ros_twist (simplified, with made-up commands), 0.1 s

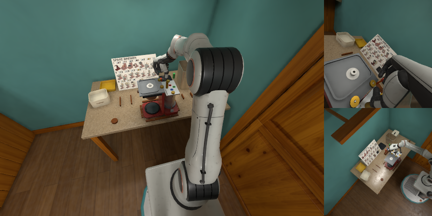R 724 -27 303, 0 0 -100, 92 39 0, 21, tips 23 37 155, 24 96 156, 9 62 105, -14 57 94, -30 55 84. Base. Camera 16 138 827, 62 -15 -77, -24 -97 0

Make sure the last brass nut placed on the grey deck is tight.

twist: {linear: {x: -0.003, y: 0.010, z: -0.016}, angular: {x: 0.00, y: 0.00, z: 0.00}}
gripper: {position: 0.021}
thumb: {thumb_x: 0.000, thumb_y: 0.000, thumb_z: 0.000}
index: {index_x: 0.000, index_y: 0.000, index_z: 0.000}
middle: {middle_x: 0.000, middle_y: 0.000, middle_z: 0.000}
ring: {ring_x: 0.000, ring_y: 0.000, ring_z: 0.000}
little: {little_x: 0.000, little_y: 0.000, little_z: 0.000}
cmd_vel: {linear: {x: 0.000, y: 0.000}, angular: {z: 0.00}}
